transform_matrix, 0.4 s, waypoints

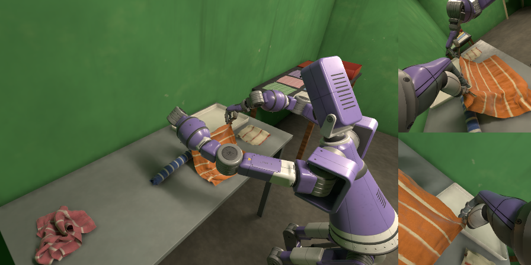R 627 -87 1002, 11 1 -99, 99 7 11, 0, tips 15 52 120, 25 55 126, 4 56 126, -12 49 122. L 624 184 1026, 0 -18 -98, 0 98 -18, 0, tips 12 -42 124, 21 -48 125, 4 -50 126, -13 -47 122. Base. Camera 18 922 1702, 53 -64 -56, -75 -66 5
right matrix: -0.068 0.992 0.109 0.627 0.998 0.068 0.011 -0.087 0.004 0.110 -0.994 1.002; gripper: 0.000; thumb: 0.015 0.052 0.120; index: 0.025 0.055 0.126; middle: 0.004 0.056 0.126; ring: -0.012 0.049 0.122
left matrix: -1.000 -0.005 0.005 0.624 -0.006 0.984 -0.178 0.184 -0.004 -0.178 -0.984 1.026; gripper: 0.000; thumb: 0.012 -0.042 0.124; index: 0.021 -0.048 0.125; middle: 0.004 -0.050 0.126; ring: -0.013 -0.047 0.122
base: 0.000 0.000 0.000

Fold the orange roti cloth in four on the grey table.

right matrix: -0.077 0.985 0.152 0.643 0.997 0.075 0.017 -0.088 0.005 0.153 -0.988 1.003; thumb: 0.019 0.069 0.109; index: 0.020 0.038 0.117; middle: 0.005 0.044 0.120
left matrix: -1.000 -0.006 -0.001 0.631 -0.006 0.983 -0.184 0.185 0.002 -0.184 -0.983 1.020; thumb: 0.019 -0.074 0.107; index: 0.018 -0.030 0.116; middle: 0.005 -0.039 0.120; ring: -0.013 -0.046 0.122
